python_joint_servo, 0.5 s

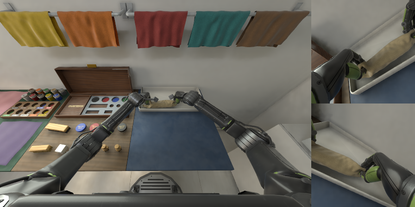R joints 46 32 -56 86 26 -56 52, 607 -145 839, 13 15 -98, 99 0 13, 0, tips 16 44 122, 21 58 125, 4 57 125, -12 53 122, -28 55 109. L joints 38 14 -44 83 14 -61 41, 602 52 835, 14 -15 -98, -99 9 -15, 0, tips 16 -42 122, 22 -58 125, 4 -55 124, -13 -52 121, -27 -54 109. Torso joints 438. Base. Head 0 49. Camera 100 0 1405, 66 0 -75, 0 -100 0
right.servo_j([0.797, 0.551, -0.972, 1.501, 0.450, -0.979, 0.902])
right.gripper.move(0.000)
right.move_thumb(0.016, 0.044, 0.122)
right.move_index(0.021, 0.058, 0.125)
right.move_middle(0.004, 0.057, 0.125)
right.move_ring(-0.012, 0.053, 0.122)
right.move_little(-0.028, 0.055, 0.109)
left.servo_j([0.670, 0.248, -0.762, 1.442, 0.241, -1.071, 0.710])
left.gripper.move(0.000)
left.move_thumb(0.016, -0.042, 0.122)
left.move_index(0.022, -0.058, 0.125)
left.move_middle(0.004, -0.055, 0.124)
left.move_ring(-0.013, -0.052, 0.121)
left.move_little(-0.027, -0.054, 0.109)
torso.move(0.438)
base.move(0.000, 0.000, 0.000)
head.move(0.002, 0.850)

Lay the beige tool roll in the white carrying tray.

right.servo_j([0.793, 0.549, -0.976, 1.492, 0.448, -0.976, 0.901])
right.gripper.move(0.014)
right.move_thumb(0.015, 0.031, 0.124)
right.move_index(0.021, 0.061, 0.125)
right.move_middle(0.005, 0.060, 0.125)
right.move_ring(-0.012, 0.061, 0.122)
right.move_little(-0.028, 0.063, 0.109)
left.servo_j([0.669, 0.250, -0.762, 1.447, 0.242, -1.073, 0.710])
left.gripper.move(0.013)
left.move_thumb(0.015, -0.032, 0.125)
left.move_index(0.021, -0.060, 0.125)
left.move_middle(0.004, -0.061, 0.125)
left.move_ring(-0.013, -0.060, 0.121)
left.move_little(-0.028, -0.063, 0.109)
